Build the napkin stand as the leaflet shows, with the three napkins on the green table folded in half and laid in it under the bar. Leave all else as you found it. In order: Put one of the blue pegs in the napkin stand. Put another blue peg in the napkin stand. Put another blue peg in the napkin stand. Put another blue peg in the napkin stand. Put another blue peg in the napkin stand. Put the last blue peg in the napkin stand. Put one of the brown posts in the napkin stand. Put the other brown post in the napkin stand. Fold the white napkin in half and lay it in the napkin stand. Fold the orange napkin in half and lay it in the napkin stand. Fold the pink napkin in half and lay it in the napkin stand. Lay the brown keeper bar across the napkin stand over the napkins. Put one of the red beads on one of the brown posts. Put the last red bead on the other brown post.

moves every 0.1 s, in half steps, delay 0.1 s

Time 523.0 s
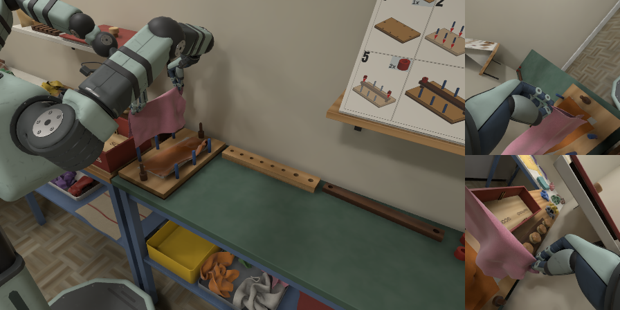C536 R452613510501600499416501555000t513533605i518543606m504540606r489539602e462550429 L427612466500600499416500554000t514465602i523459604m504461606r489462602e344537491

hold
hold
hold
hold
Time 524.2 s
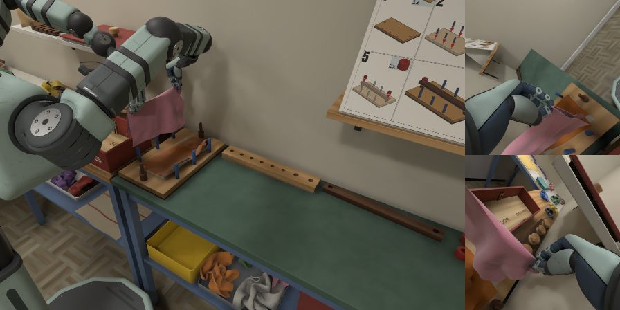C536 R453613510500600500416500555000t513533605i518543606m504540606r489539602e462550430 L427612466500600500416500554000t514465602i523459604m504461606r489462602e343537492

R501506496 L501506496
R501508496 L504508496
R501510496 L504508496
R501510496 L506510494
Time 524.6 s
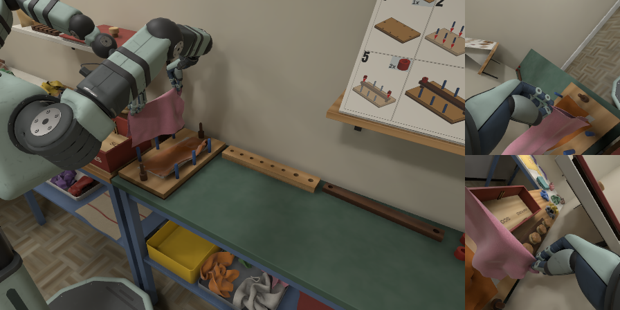C536 R453615510500600500416500555000t513533605i518543606m504540606r489539602e462551430 L428614466500600500416500554000t514465602i523459604m504461606r489462602e345538492

R503512494 L506512494
R504514496 L506514494500502500500
R503516497 L506516494
R501516496 L504516493
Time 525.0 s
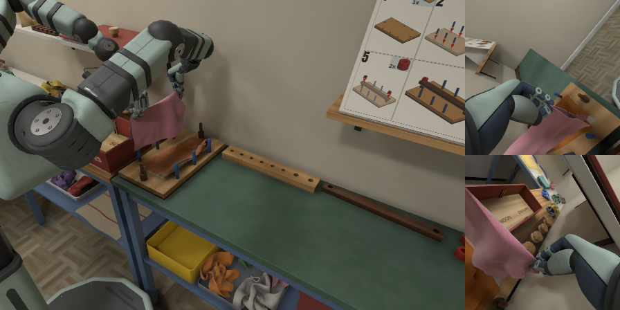C536 R454619509500600500416500555000t513533605i518543606m504540606r489539602e463552430 L430617465500600500417500555000t514465602i523459604m504461606r489462602e347539493

R500516497501502501500 L503516494
R500516497 L501516496
R500516497 L500516497
R500516497 L499518499
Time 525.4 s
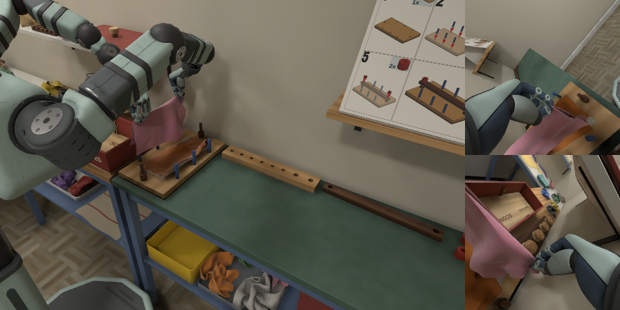C536 R455623509499600500417499555000t513533605i518543606m504540606r489539602e463554430 L431621464500600500417500555000t514465602i523459604m504461606r489462602e349541493

R499516499 L499518499
R497514497 L497514497
R497512497 L497512497
R497510497 L499512496
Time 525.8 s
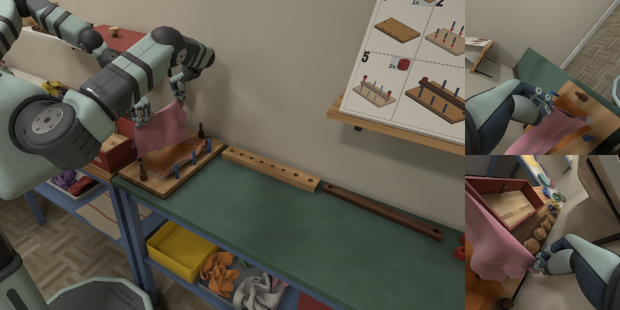C536 R454626509499600500417499555000t513533605i518543606m504540606r489539602e463555431 L430625464500600500417500555000t514465602i523459604m504461606r489462602e350543494

R500508497 L500510497
R500506497 L499506499
R499504499 L499504499
R497504497 L497504497
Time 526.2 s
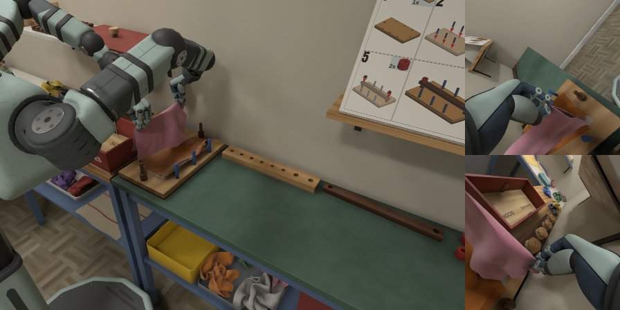C536 R455628509499600500417499555000t513533605i518543606m504540606r489539602e463556431 L430627464500600500417500555000t514465602i523459604m504461606r489462602e351544494

hold
hold
hold
hold
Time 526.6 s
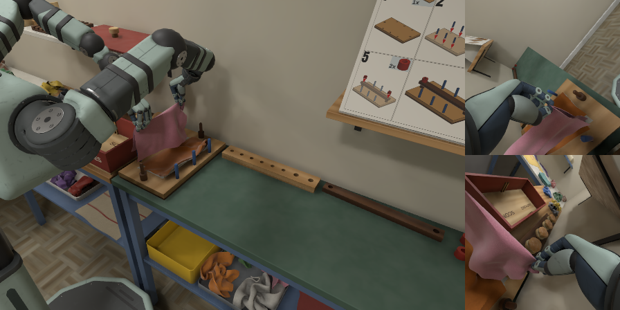C536 R454628509499600500417499555000t513533605i518543606m504540606r489539602e463557432 L430627464500600500417500555000t514465602i523459604m504461606r489462602e351544494

hold
hold
hold
hold
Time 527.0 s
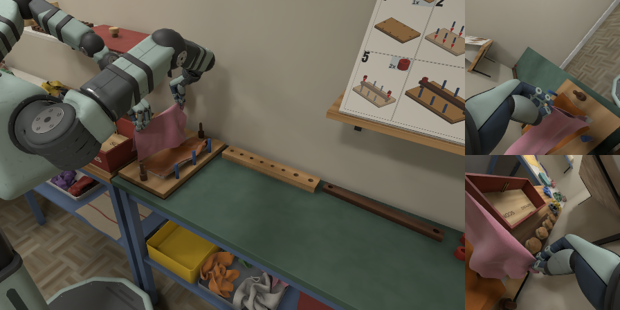C536 R454628509499600500417499555000t513533605i518543606m504540606r489539602e463557432 L430627464500600500417500555000t514465602i523459604m504461606r489462602e351544494

hold
hold
hold
hold
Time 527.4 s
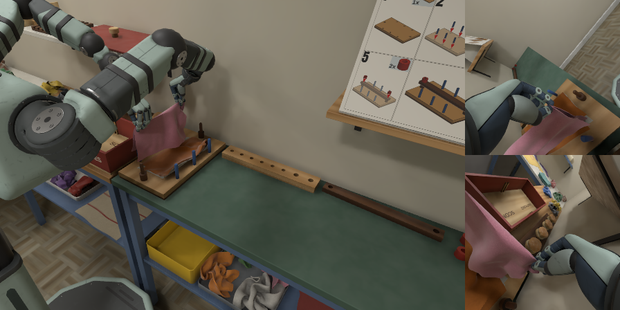C536 R454628509499600500417499555000t513533605i518543606m504540606r489539602e463557432 L430627464500600500417500555000t514465602i523459604m504461606r489462602e351544494

R497500500 L499500499
R493500501 L496502501
R487502504 L492504503
R484502507 L489504503
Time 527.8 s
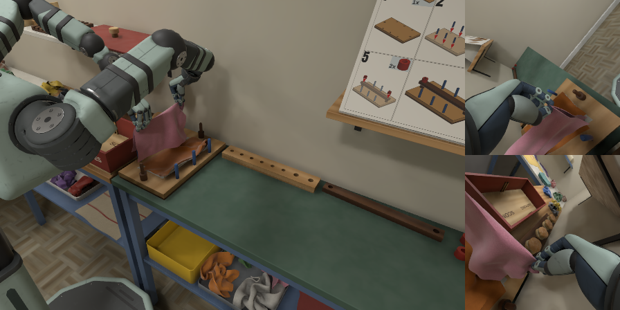C536 R453629510499600500417499555000t513533605i518543606m504540606r489539602e463557432 L430628465500600500417500555000t514465602i523459604m504461606r489462602e351544495

R484504507 L490504504
R486502506 L492504503
R489502503 L493502501
R493502501t503529486 L494502500
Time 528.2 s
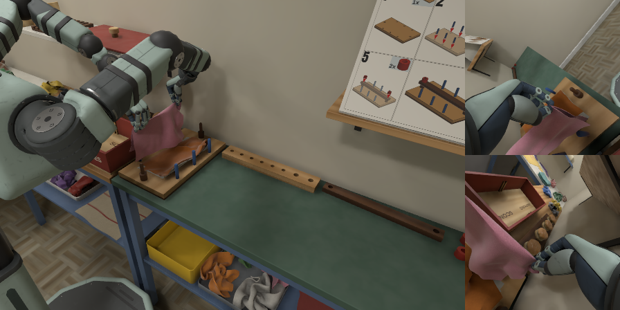C536 R450630512499600500417499555000t513533605i518543606m504540606r489539602e461558434 L428629466500600500417500555000t514465602i523459604m504461606r489462602e349545495

R499504499 L499506499
R501508496499500499500 L500510497
R507512493 L504512493
R510516490500500497500 L508516491500500497500
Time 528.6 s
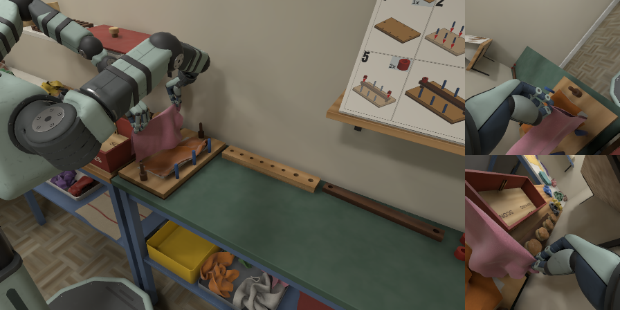C536 R451632512500600499417500555000t513533605i518543606m504540606r489539602e461559434 L428631466500600500417500555000t514465602i523459604m504461606r489462602e350546496

R514516486500500497500 L510516490
R516512487 L511514489499500499500
R517510486499500499500 L511514489497500497500
R517512486497500497500 L511514489
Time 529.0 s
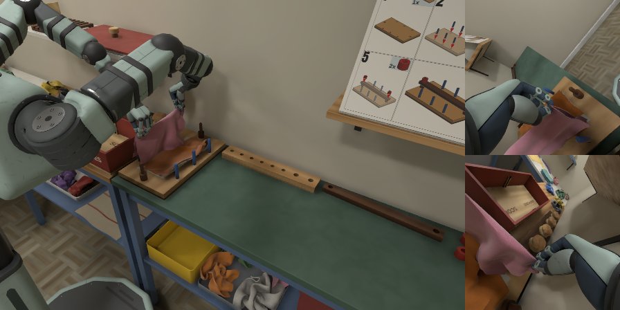C536 R455635509501600499417502555000t513533605i518543606m504540606r489539602e462560433 L431634464502600499417502555000t514465602i523459604m504461606r489462602e353549496

R514512486 L513514490500500497500
R514510486500500497500 L513512490
R517510486499500496500 L511512489497500497500
R517510486 L513514487
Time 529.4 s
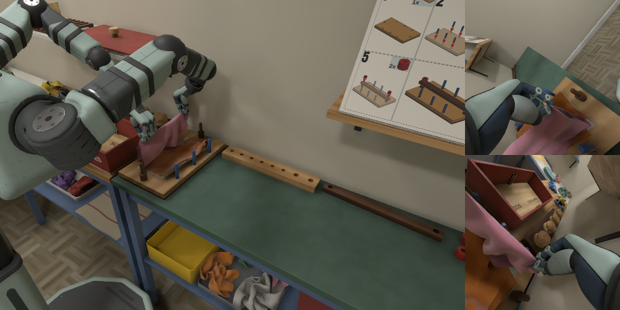C536 R458638507504600498417504555000t513533605i518543606m504540606r489539602e464560433 L434638462503600498417504555000t514465602i523459604m504461606r489462602e357552497

R517512486499500499500 L511514489500500497500
R516512487499500499500 L513512490500500497500
R516510487499500499500 L511514489497500497500e511524506
R514510486497500497500 L511514489e511524506
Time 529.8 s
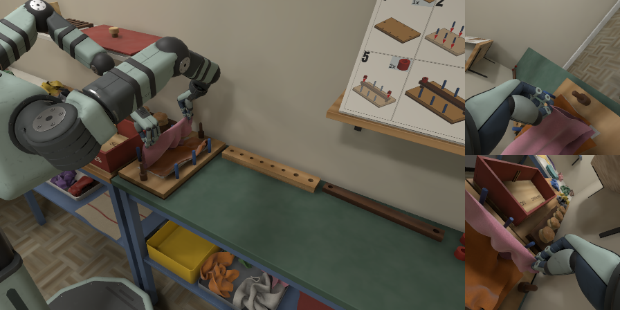C536 R463641504505600497417506555000t513533605i518543606m504540606r489539602e465561432 L437641460505600496417506555000t514465602i523459604m504461606r489462602e360555497

R514512486 L510514490
R513514487500500497500 L510514490500500497500
R516514487500500497500 L510516490499500496500
R514514489497500497500 L510514490
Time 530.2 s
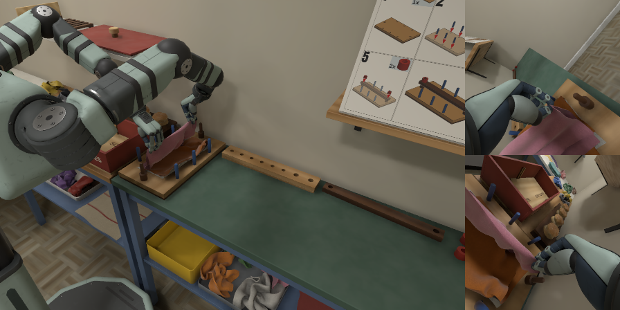C536 R466644501507600496417508555000t513533605i518543606m504540606r489539602e466562431 L440644458507600496417508555000t514465602i523459604m504461606r489462602e363559497

R514514489497500497500 L510514490497500497500
R513514487 L510516490
R513512487500500497500 L510516490497500497500
R513512487499500496500 L510514490
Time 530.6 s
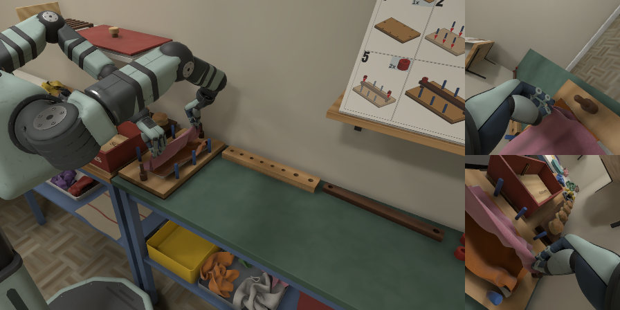C536 R470648499508599494417510555000t513533605i518543606m504540606r489539602e467564431 L443648456509599494417511555000t514465602i523459604m504461606r489462602e366563497

R514514489 L510514493500498497500
R514514489497500497500 L508516491500500497500
R511512489 L508514491499500496500
R510510490500500497500 L508510491
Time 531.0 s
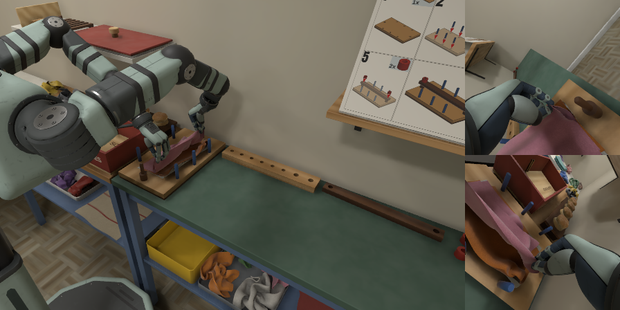C536 R473651497510599493417513555000t513533605i518543606m504540606r489539602e468565431 L445651455511599493417513555000t514465602i523459604m504461605r489462602e368566497

R508508491 L504508493499500499500
R504504493499500499500 L503506494
R501502496
hold
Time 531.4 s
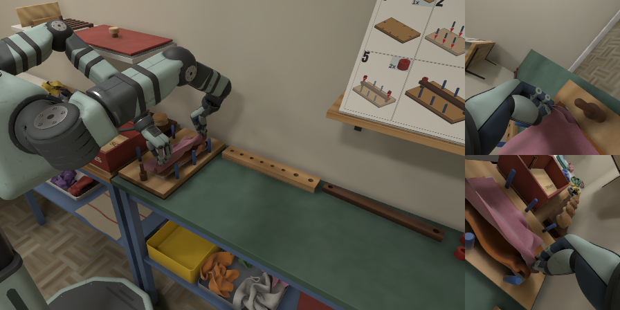C536 R475653496511599492418514555000t513533605i518543606m504540606r489539602e469566431 L446653454511599492417513555000t514465602i523459604m504461605r489462602e369568496

L499498499
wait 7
Rt503528487i498484493 L496502499t501483493i494509496
R500500497t502517492i499492496m500498497r499505500 L493504501t500491497i495504498m500501498r500494501
Rt500500498i500506500m499511500r499511500 L493504501t500504501i496493500m500490500r500488500
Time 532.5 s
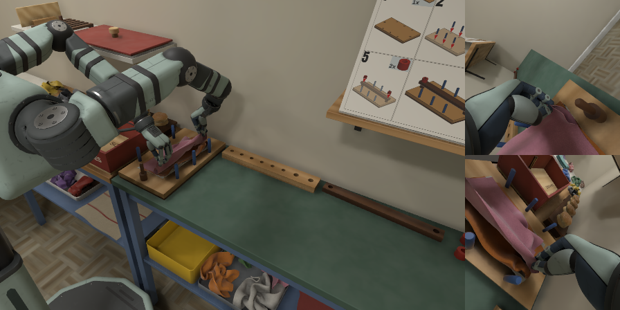C536 R475653496511599492418514555000t513533605i518543606m504540606r489539602e469567431 L446653454511599492417513555000t513465602i521457605m504461606r489462602e369568496

R499500496t499490499i499508499m500514500r500513500 L493504501t500512502i498489500m500485500r500487500
Rt499488500i499512499m500514500 Lt500514503i499488500m500485500
Rt500489500r501508500 Li499491501m500491500r501492500
Rt500495500i500505500m500503499 Lt500504501i499497501
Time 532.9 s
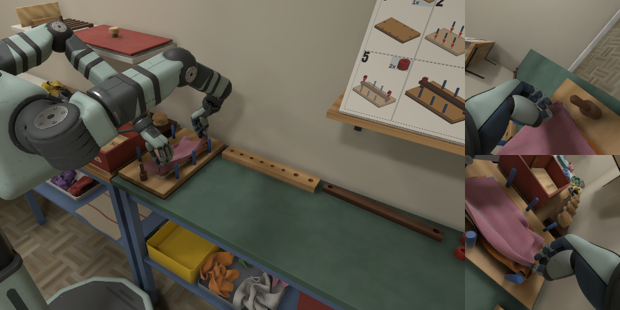C536 R475653496511599492418514555015t512525604i517553605m504554605r489552602e469567431 L445654454511599492417514555017t513475604i518446605m503445605r489448602e369568497

Rt500499500 Li499500500
Lr500499500
Rr500501500 Lm500501500
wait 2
R497494497 L499494499
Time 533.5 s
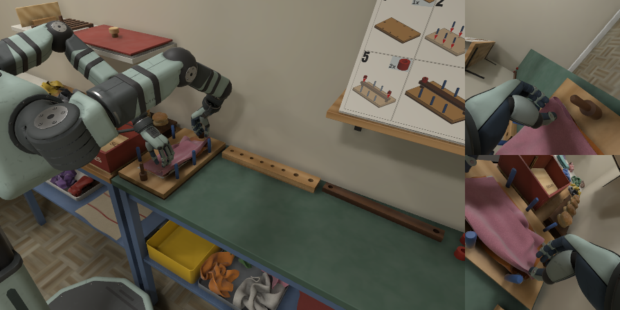C536 R475653496511599492418514555020t512523604i517556605m504556605r490556602e469567431 L445654454511599492417514555020t513478605i517444605m504445605r490444602e369568497

R497486497501500501500 L497486500
R496478499 L496480501501500501500
R494474497503500503500 L494474500503500503500
R492470497504500504500 L494468500503500506500
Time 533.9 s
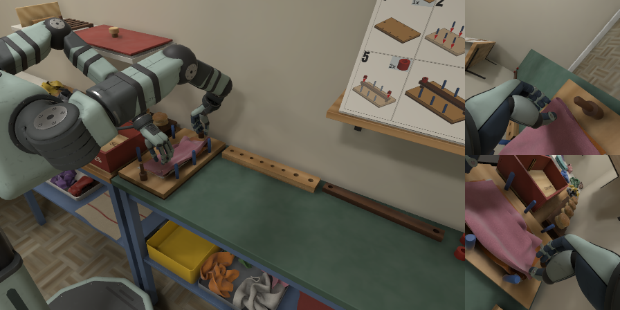C536 R475649496510599493417512555020t512523604i517556605m504556605r490556602e469564430 L445650455510599493417512555020t513478605i517444605m504445605r490444602e368565496

R490466496503500506500 L492466503503500506500
R486464494503498506500 L490466504504500507500
R482468496504498507500 L489466506504500507500
R482470496504500507500 L490466504504500507500e491474494
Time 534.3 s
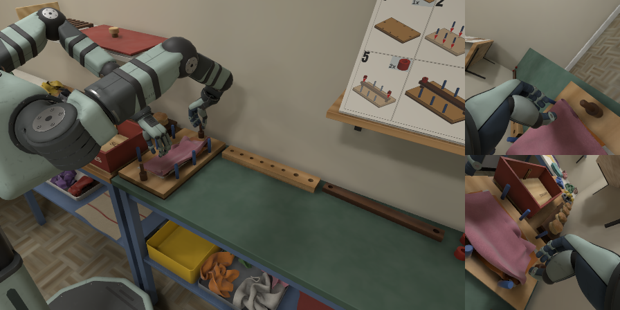C536 R472642495505600496416507555020t512523604i517556605m504556605r490556602e470559427 L443643456505600496417506555020t513478605i517444605m504445605r490444602e367557495

R484472496504502507500 L490470504506500506500
R486476497504500504500 L490476504504500504500
R487480496504500504500 L492480503503500506500
R490486496 L493484501
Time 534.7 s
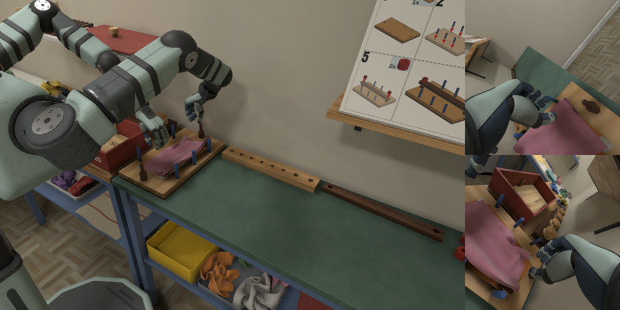C536 R469637495501600499417501555020t512523604i517556605m504556605r490556602e470555425 L441638457501600499416501555020t513478605i517444605m504445605r490444602e365552493

R493490496500500503500 L496488501501500501500
R494494497
hold
hold
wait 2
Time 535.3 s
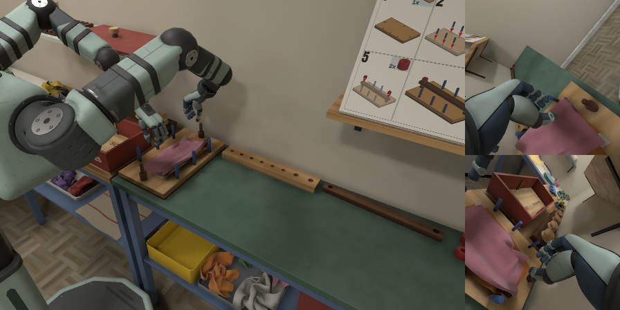C536 R468636495500600499417500555020t512523604i517556605m504556605r490556602e471554425 L441636458500600500416500555020t513478605i517444605m504445605r490444602e365551493

R497498497501504499500t500496500i500504500m500504500r500504500 L490496501
R496498496501510499500t500492500i500508500m500508500r500508500 L483494506
R493498493500516500500t500489500i500511500m500510500r500510500 L476490510
R490500493500522500500t500489500i500511500m500511500r500511500 L469488511
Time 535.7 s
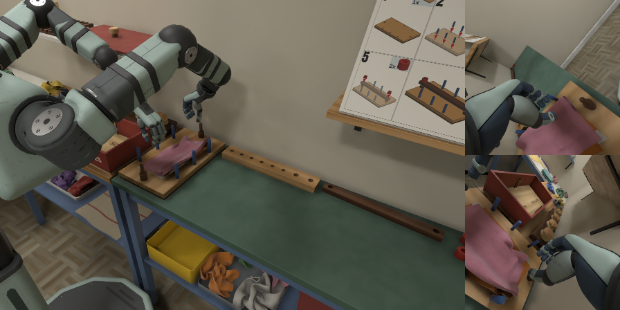C536 R468636494500600500421500561034t512516604i517563605m503563605r490563602e470551424 L438635459500600500416500555020t513478605i517444605m504445605r490444602e361550494

R490500493500528500500t500488500i500511500m500511500r500511500 L462486516
R489500489500532500500t500488500i500511500m500511500r500511500 L458484520
R489500489500534500500t500488500i500511500m500511500r500511500 L453484521
R489502489500534500500t500489500i500511500m500511500r500511500 L453484521
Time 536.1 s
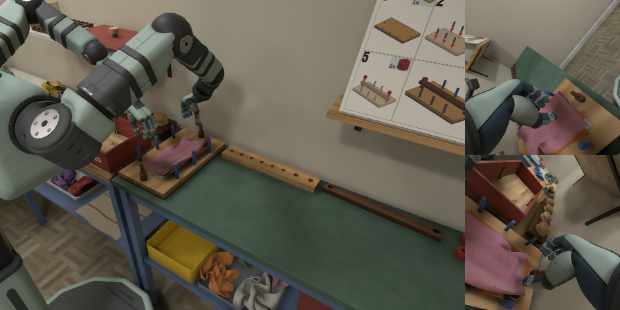C536 R466636492500600500437500578062t512502605i517577605m503576605r489577603e468545421 L429632463500600500416500555020t513478605i517444605m504445605r490444602e352547496

R490502487500534500500t500489499i500509500m500512500r500510500 L455484520
R490500487500534500500t501491499i500506500m500510501r500508500e496480487 L455486520e449500509
R490500490500532500500i500505499m500506500r500506499 L453488521
R490502490500532500500 L453488521
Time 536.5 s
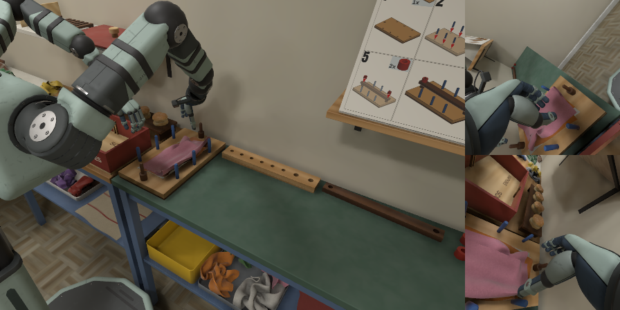C536 R464637490500600500460500592080t513490603i518587605m503589606r489588602e466539419 L419629468500600500416500555020t513478605i517444605m504445605r490444602e340546497

R490504490501534499500 L455488523
R489506492500534500500r500501500 L455490523
R490506493500534500500 L453492521
R490508493500534500500 L455492520
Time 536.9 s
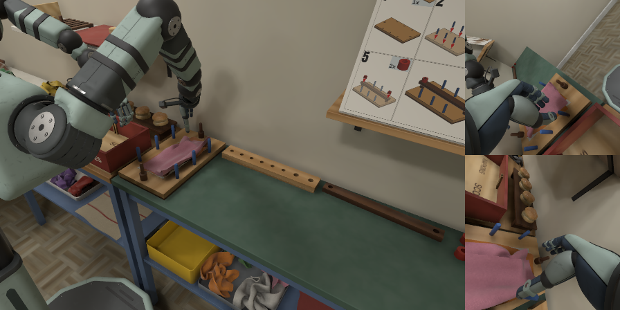C536 R462638488500600500485500599080t513490603i518589604m503590605r489590602e462536419 L409627474500600500416500555020t513478605i517444605m504445605r490444602e328545497

R491510492500534500500 L458492520
R490510493500534500500 L462492519
R490510493500534500500 L466492517
R491510492500534500500 L472494511
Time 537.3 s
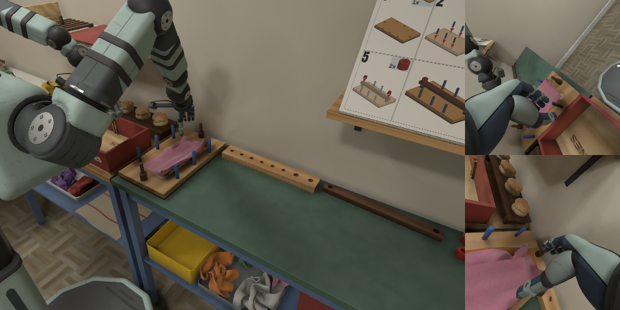C536 R460641487500600500512500599080t513490603i518589604m503590605r489590602e458535421 L400625478500600500416500555020t513478605i517444605m504445605r490444602e318545495

R491510492500532500500 L480496509
R491512492500532500500 L486498506
R493512493500534500500 L493498501
R493516493500534500500
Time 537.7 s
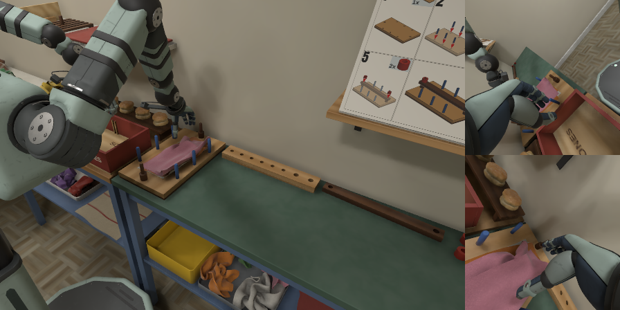C536 R458643486500600500536500593080t513490603i518589604m503590605r489590602e451535425 L397625480500600500416500555020t513478605i517444605m504445605r490444602e315546495

R493528493500528500500
R493540496500520500500
R497542497500514500500
R499538499501510499500
